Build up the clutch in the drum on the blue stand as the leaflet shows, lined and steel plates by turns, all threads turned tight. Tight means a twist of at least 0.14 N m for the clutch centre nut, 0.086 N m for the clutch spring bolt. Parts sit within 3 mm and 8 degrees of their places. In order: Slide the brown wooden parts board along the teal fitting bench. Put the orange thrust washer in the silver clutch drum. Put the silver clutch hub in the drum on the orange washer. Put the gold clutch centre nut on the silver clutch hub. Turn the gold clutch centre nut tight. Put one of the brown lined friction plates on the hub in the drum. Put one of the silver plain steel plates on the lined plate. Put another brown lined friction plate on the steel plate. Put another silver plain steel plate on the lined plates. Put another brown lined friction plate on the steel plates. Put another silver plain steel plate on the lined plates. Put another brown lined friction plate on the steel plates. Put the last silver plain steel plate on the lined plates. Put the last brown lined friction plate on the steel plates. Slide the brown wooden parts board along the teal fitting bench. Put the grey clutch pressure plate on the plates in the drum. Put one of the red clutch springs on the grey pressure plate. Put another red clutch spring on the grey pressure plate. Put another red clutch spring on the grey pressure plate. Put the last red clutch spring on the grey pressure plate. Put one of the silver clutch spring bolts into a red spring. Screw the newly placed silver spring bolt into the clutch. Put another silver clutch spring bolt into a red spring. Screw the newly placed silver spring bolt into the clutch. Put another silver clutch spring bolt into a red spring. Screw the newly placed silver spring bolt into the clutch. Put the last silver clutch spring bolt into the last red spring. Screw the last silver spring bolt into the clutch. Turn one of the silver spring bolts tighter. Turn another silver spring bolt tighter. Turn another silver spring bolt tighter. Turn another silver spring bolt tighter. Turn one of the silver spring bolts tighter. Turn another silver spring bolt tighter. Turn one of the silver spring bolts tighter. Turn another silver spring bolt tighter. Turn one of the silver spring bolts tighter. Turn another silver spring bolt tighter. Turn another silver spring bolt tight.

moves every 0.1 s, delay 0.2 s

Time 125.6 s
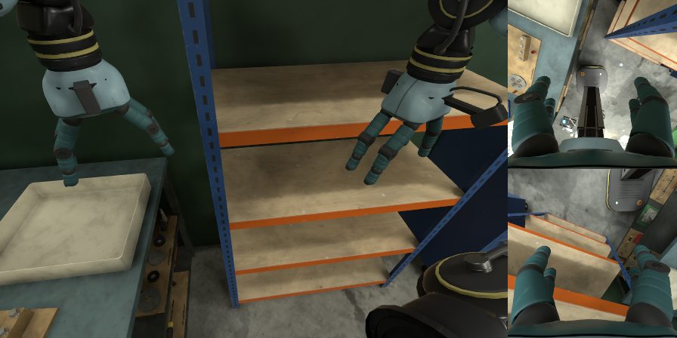C542 R559562325500600500412500453112t519434631i519566631m481566631r481434631e610522270 L453556322500600500588500547112t519566631i519434631m481434631r481566631e417515255 E472542

E623499
E644499
E659499
E667499
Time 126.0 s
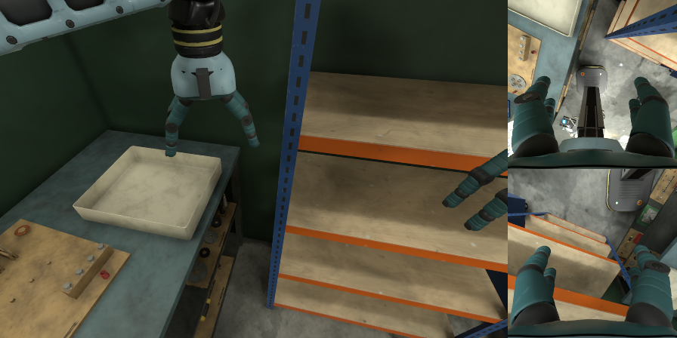C542 R595562289500600500400500497112t519434631i519566631m481566631r481434631e616522217 L499556333500600500600500503112t519566631i519434631m481434631r481566631e437515289 E499542

E667499
E659499
E643499
E620499
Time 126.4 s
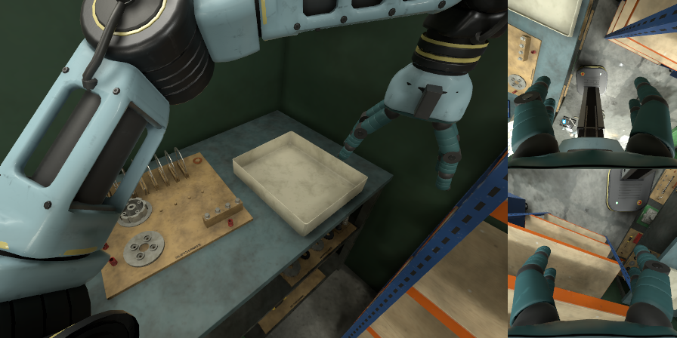C542 R610562213500600500422500563112t519434631i519566631m481566631r481434631e579522145 L566556310500600500578500438112t519566631i519434631m481434631r481566631e490515316 E539542

E592499
E560499
hold
hold
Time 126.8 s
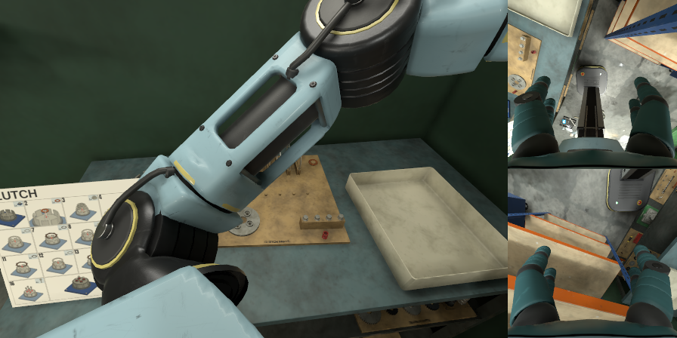C542 R592562168500600500457500590112t519434631i519566631m481566631r481434631e535522119 L594556274500600500543500410112t519566631i519434631m481434631r481566631e529515312 E565542

hold
hold
hold
hold
hold
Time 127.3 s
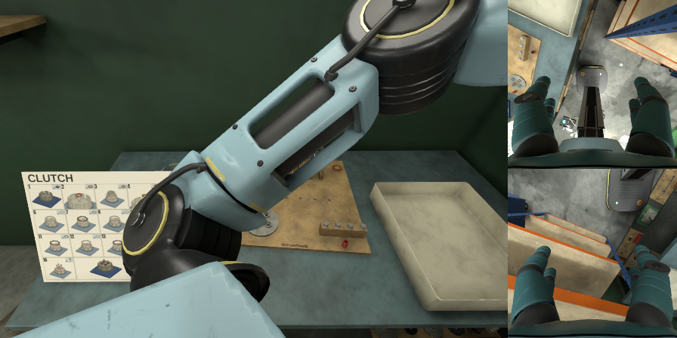C541 R589562163500600500461500592112t519434631i519566631m481566631r481434631e530522117 L595556269500600500539500408112t519566631i519434631m481434631r481566631e532515310 E567542

R499500499500499500500
R501502495500495499500
R505507486501489499500
R509514476501480498500
R512522466501471497500e494525489
R514531459500462497500e494532487
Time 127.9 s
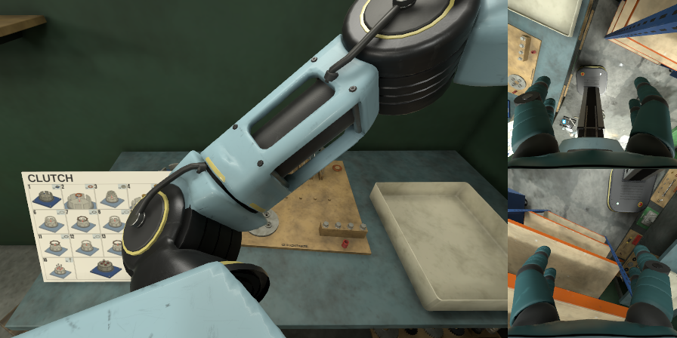C541 R591564160500600501452499588112t519434631i519566631m481566631r481434631e529524116 L595556269500600500539500408112t519566631i519434631m481434631r481566631e532515310 E567542

R514540456500455497500e495539486
R514547458499449498500e499541487
R513551463498446499500e502541489
R511551470497446500500e506538492
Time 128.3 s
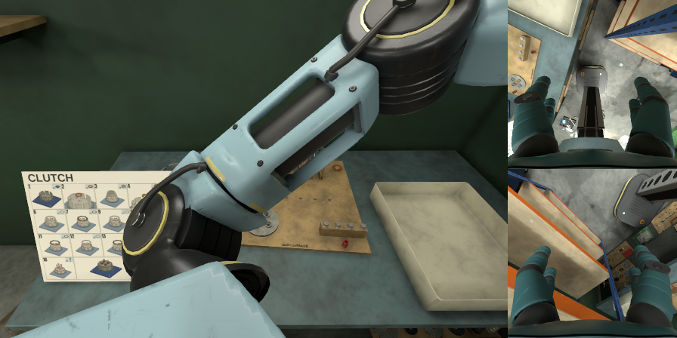C541 R596577145502600504416500554112t519434631i519566631m481566631r481434631e527535112 L595556269500600500539500408112t519566631i519434631m481434631r481566631e532515310 E567542

R508547477496451500500e505535494
R506540483496458501500e507529496
R504529489497468500500e507522498
R502518495498480500500
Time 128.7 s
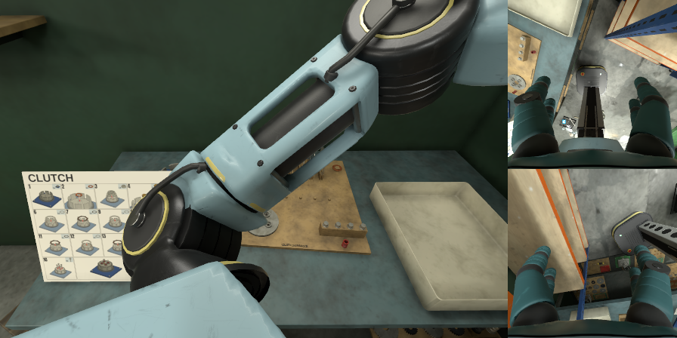C541 R599590138500600502401500511112t519434631i519566631m481566631r481434631e528546110 L595556269500600500539500408112t519566631i519434631m481434631r481566631e532515311 E567542

R500509498498490500500
hold
hold
hold
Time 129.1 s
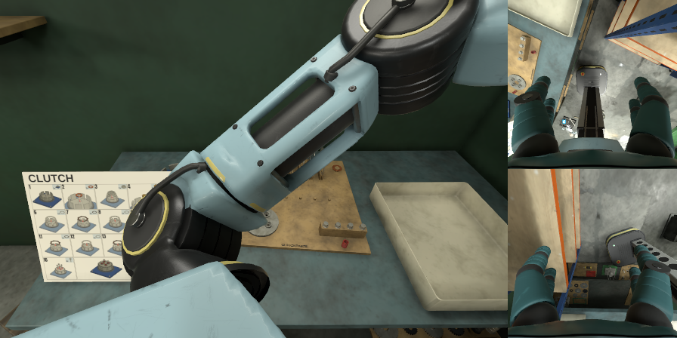C541 R600595137500600500400500493112t519434631i519566631m481566631r481434631e529549110 L595556269500600500539500408112t519566631i519434631m481434631r481566631e532515311 E567542

hold
hold
hold
R497498501
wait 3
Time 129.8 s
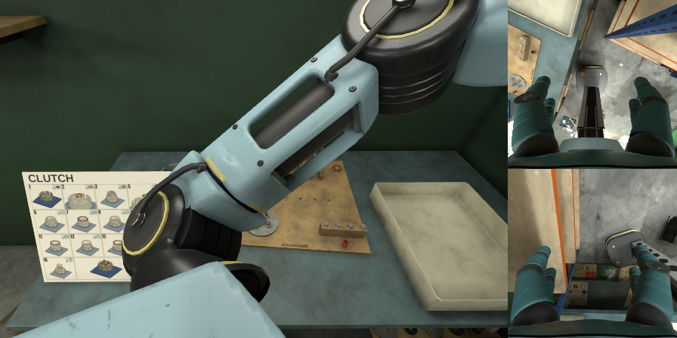C541 R600595137500600500400500493112t519434631i519566631m481566631r481434631e529549110 L595556269500600500539500408112t519566631i519434631m481434631r481566631e532515311 E567542

hold
L494508512500501500500t500488500i500512500m500512500r500488500
L490517525500503500500
L485527542500504500500t500489500i500511500m500511500r500489500
L483533554500505500500t500489499i500510499m500510499r500490499
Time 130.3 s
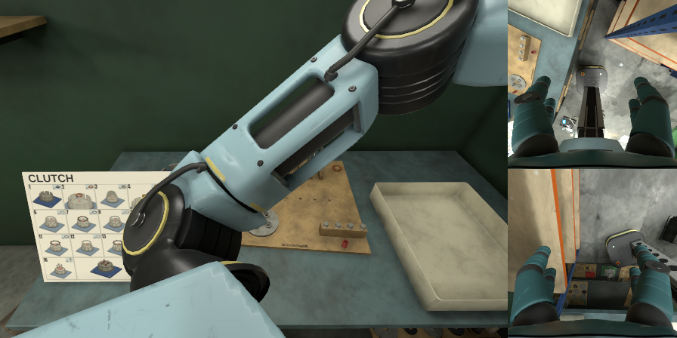C541 R599595137500600500400499493112t519434631i519566631m481566631r481434631e529549110 L595558271500600500539501408105t519560632i519439632m481439632r481561632e531516314 E567542

L482540564500506500500t500489500i500511500m500511500r500489500
L482545570500507500500t500489500i500511500m500511500r500489500
L482548574500507500500t500488500i500512500m500512500r500488500e469524547
L481549576500507500500t500488500i500511500m500511500r500488500
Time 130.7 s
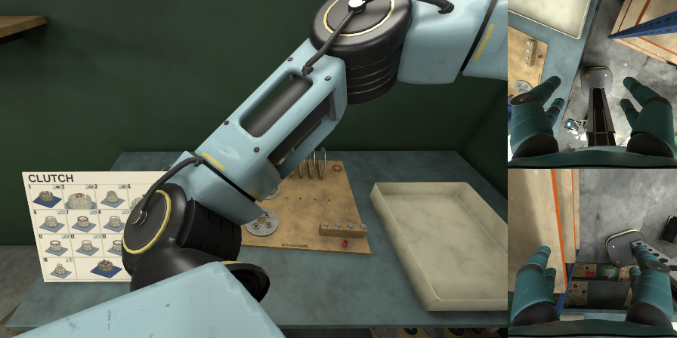C541 R599595137500600500400500493112t519434631i519566631m481566631r481434631e529549110 L591568287500600500534500406078t519546631i519452631m481452631r481548631e524521329 E567542

R498499500 L480549577500507500500t500488500i500511500m500511500r500489500
L478549577500508501500t500488500i500512500m500512500r500488500
L476550576500508501500t500488500i500512500m500512500r500488500
L473550574501508500500t500488500i500512500m500512500r500488500
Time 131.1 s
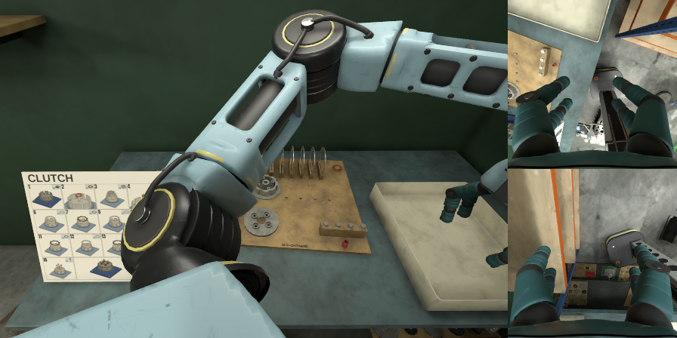C541 R599594137499600500400499493112t519434631i519566631m481566631r481434631e529549109 L585583310500600500526500404052t519533631i519464631m481464631r481536631e513529342 E567542

L470550572501508500500t500495500i500512500m500512500r500488500e461525524
L466550570501507500500t500496500i500506500m500506500r500494500
L462549568501507500500t500499500
L459550566501507500500t500494499i500506498m500506498r500494498
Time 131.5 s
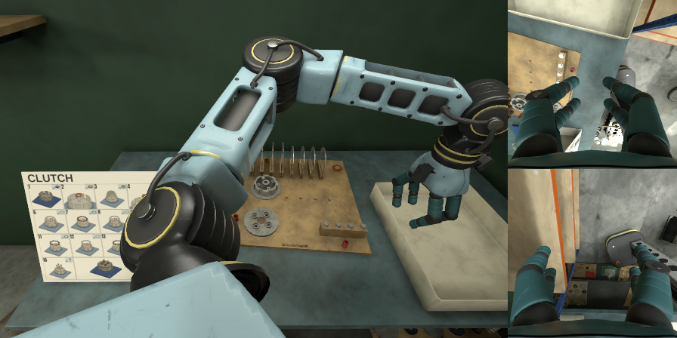C542 R599594137500600500400500493112t519434631i519566631m481566631r481434631e529549109 L578598333500600500518500402027t519521631i519477631m481477631r481522631e501538350 E567542

L455550564501508500500t500499500i500502500m500502500r500499500
L452550563501508500500r500498500
L450549561500508500500
L448550560500507500500
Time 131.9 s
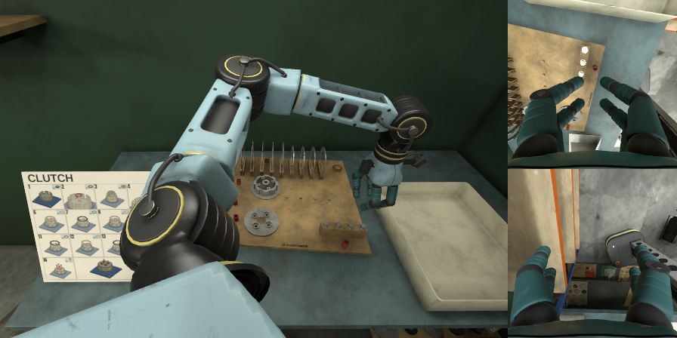C542 R599594137500600500400500493112t519434631i519566631m481566631r481434631e529549109 L566614353500600500510500400020t519518631i519481631m481481631r481519631e488546354 E567542

L447549559501507500500
L447549558501507500500
L451545555501507500500
L457541550501506500500
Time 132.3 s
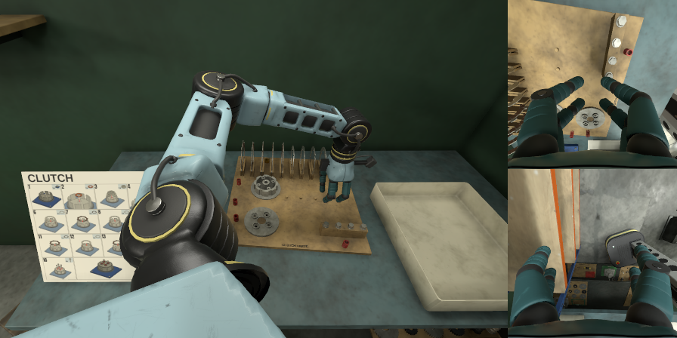C542 R599594137500600500400500493112t519434631i519566631m481566631r481434631e529549109 L550629372500600499502499400022t519519631i519481631m481481631r481519631e478553355 E567542

L465535544501505500500
L472529537501504500500
L482519525501503500500
hold
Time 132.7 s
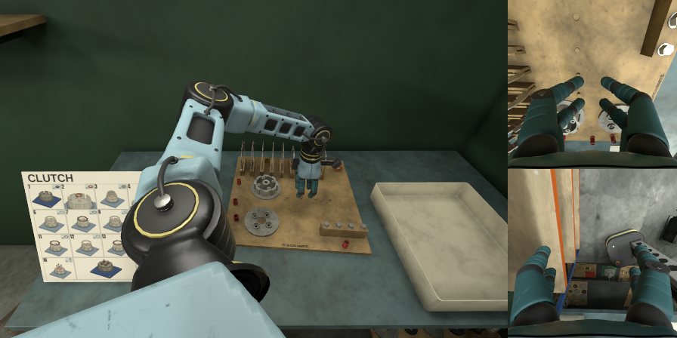C542 R600594137500600500400500493112t519434631i519566631m481566631r481434631e529549109 L537642387500600499495499400022t519519631i519480631m481481631r481519631e476556355 E567542

L496503505
hold
hold
hold
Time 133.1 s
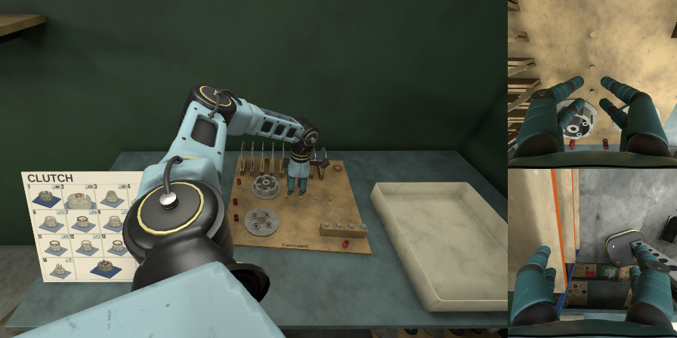C542 R600594137500600500400500493112t519434631i519566631m481566631r481434631e529549109 L534646392500600500493500400022t519519631i519480631m481481631r481519631e476557355 E567542

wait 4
L500500499
L500502499
L500505499
L500507499
L500507499
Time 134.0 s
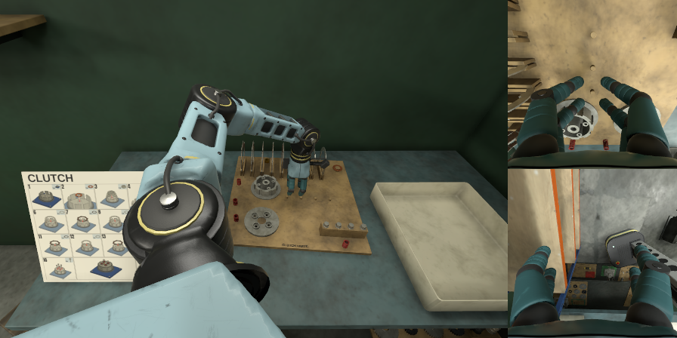C542 R600594137500600500400500493112t519434631i519566631m481566631r481434631e529549109 L534647392500600500493500400022t519519631i519480631m481481631r481519631e477557355 E567542

L500507499
L499507499
L499508499
L499508500
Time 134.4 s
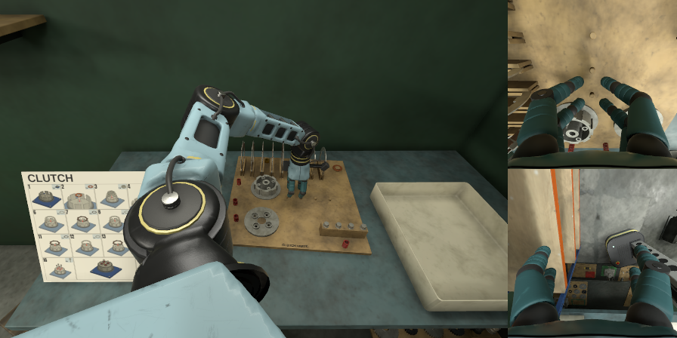C542 R600594137500600500400500493112t519434631i519566631m481566631r481434631e529549109 L534649392500600500493500400022t519519631i519480631m481481631r481519631e478558355 E567542

L500508500
L500507499
L500507499
L500507499
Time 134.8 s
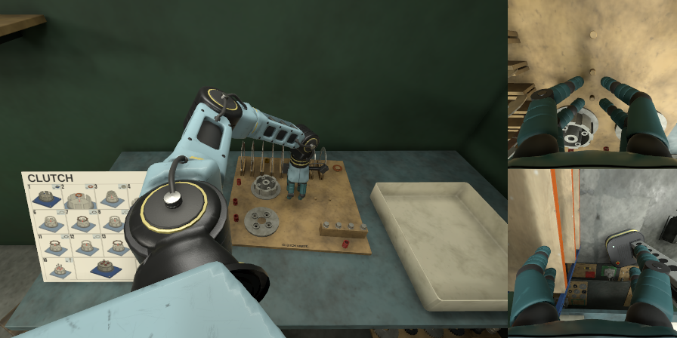C542 R600594137500600500400500493112t519434631i519566631m481566631r481434631e529549109 L534652392500600500493500400022t519519631i519480631m481481631r481519631e479558355 E567542

L499507500
L499507500
L499507500
L500507499
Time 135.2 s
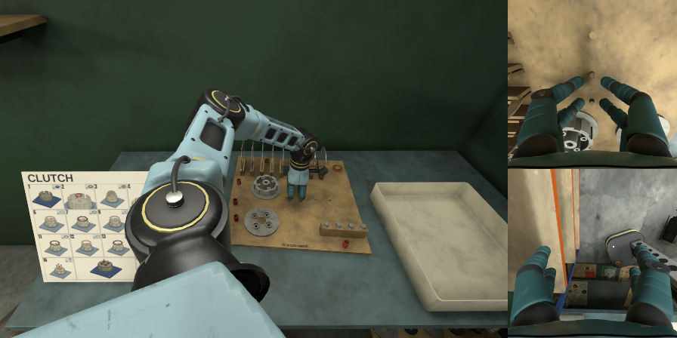C542 R600594137500600500400500493112t519434631i519566631m481566631r481434631e529549109 L535654392500600500493500400022t519519631i519480631m481481631r481519631e480559355 E567542

L500507499
L499508499
L499499499
Lr500501500
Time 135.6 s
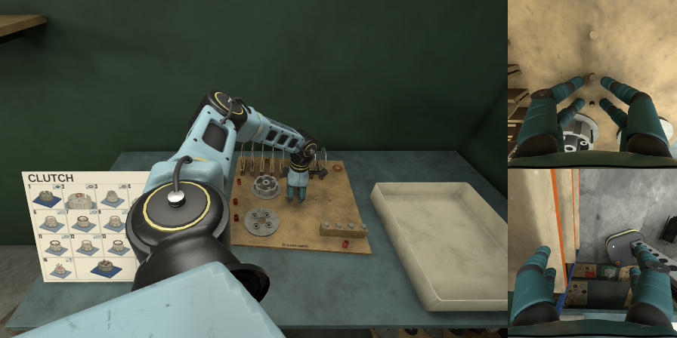C541 R600594137500600500400500493112t519434631i519566631m481566631r481434631e529549110 L535655392500600500493500400022t519519631i519480631m481480631r481518631e482560355 E567542

Li500501500m500501500
hold
hold
hold
